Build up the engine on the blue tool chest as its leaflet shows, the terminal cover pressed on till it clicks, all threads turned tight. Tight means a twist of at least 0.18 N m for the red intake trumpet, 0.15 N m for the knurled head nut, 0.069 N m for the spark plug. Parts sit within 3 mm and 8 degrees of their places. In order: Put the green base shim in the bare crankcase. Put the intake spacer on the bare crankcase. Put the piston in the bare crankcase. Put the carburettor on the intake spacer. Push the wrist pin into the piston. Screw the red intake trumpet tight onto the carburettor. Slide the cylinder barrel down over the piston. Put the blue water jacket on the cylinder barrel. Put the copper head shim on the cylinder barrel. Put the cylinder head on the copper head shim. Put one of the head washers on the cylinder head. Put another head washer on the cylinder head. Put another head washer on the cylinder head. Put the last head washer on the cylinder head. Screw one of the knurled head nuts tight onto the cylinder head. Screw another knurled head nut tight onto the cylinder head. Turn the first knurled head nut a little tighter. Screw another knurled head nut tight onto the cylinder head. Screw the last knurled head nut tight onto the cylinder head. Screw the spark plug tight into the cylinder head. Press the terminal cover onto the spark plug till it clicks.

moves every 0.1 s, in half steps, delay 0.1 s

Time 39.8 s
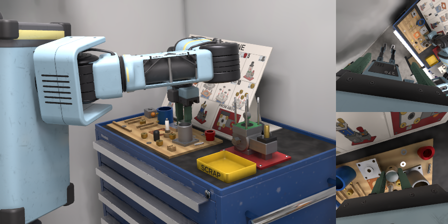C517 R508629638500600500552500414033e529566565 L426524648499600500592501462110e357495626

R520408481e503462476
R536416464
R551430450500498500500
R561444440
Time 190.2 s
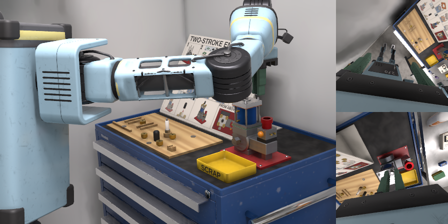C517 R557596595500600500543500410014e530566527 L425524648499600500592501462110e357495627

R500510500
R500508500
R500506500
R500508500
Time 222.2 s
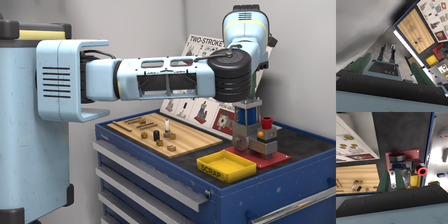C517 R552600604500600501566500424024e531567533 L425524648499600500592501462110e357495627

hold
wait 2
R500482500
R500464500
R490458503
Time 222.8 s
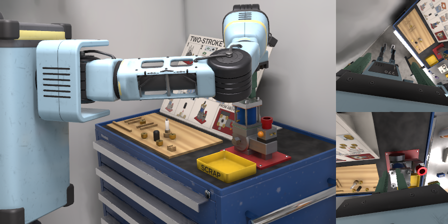C517 R552599604500600501565500424022e531567533 L426524648499600500592501462110e357495627

R474466506500498500500
R449484510500496500500e500490500
R429506514498496501503
R417522518498496501500
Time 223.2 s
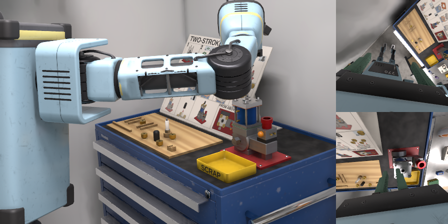C517 R546592605500600501567500425022e532566534 L426524648499600500592501462110e357495627

R409534519501494502500
R409542519501494502500
R411550518501496502500
R413554519501496502500
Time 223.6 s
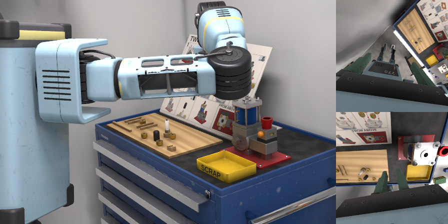C517 R527599609500600501569500428025e532567535 L425524648499600500592501462110e357495627

R415556518500494500503
R417556518500494500500
R416558516501494502500
R420554516501494502500
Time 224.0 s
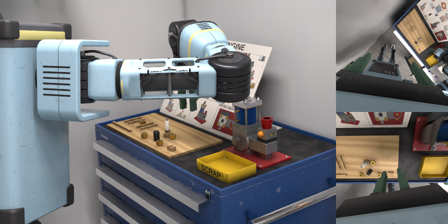C517 R508611613501600501572500431028e532570541 L425524648499600500592501462110e357495627

R427548515e498516544
R443538511498496501500e498510537
R460528509
R476524506
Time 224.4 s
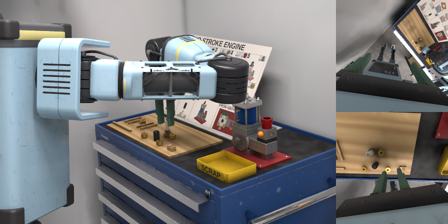C517 R493621616500600500574500433028e532574550 L425524648499600500592501462110e357495627

R486522503
R492520502
R497520499
R500514500
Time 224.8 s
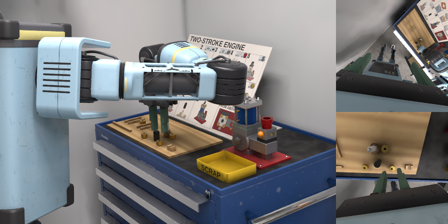C517 R489626617500600500575500434028e531576553 L426524647499600500592501462110e357495627

hold
hold
hold
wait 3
R499514498
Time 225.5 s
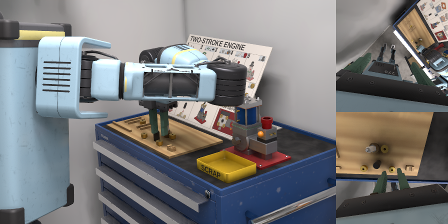C517 R489628617500600500575500434028e531577552 L425524648499600500592501462110e357495627

R499528498
R499532498
R499526498
R500520500
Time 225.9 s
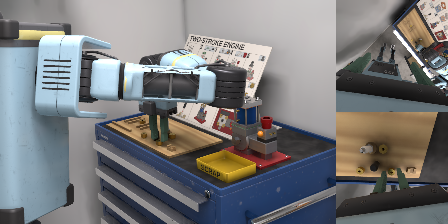C517 R489633616500600500575500433028e531579552 L426524648499600500592501462110e357495627

R500514500
hold
R500502500
R500500500501500502481
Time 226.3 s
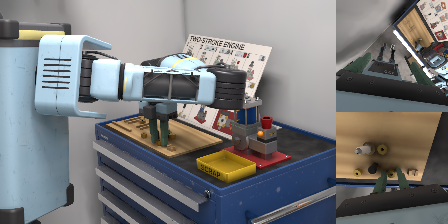C517 R489636616500600500575500434028e531580552 L425524648499600500592501462110e357495627

hold
hold
hold
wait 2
R500480500
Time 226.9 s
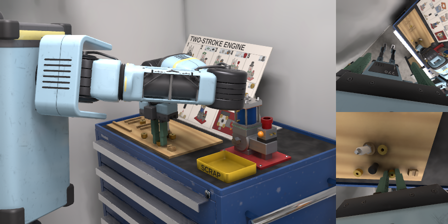C517 R489636616499600500575501434018e531580551 L425524648499600500592501462110e357495627

R502456499
R510432497
R521418494
R546422485
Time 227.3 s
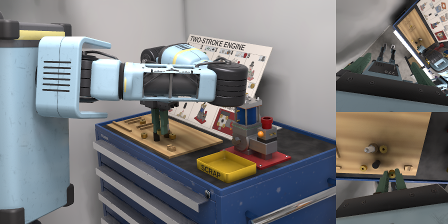C517 R490625616499600501575501434018e531577551 L425524648499600500592501462110e357495627

R571434477499500498500
R585442473
R588444471
R589446473
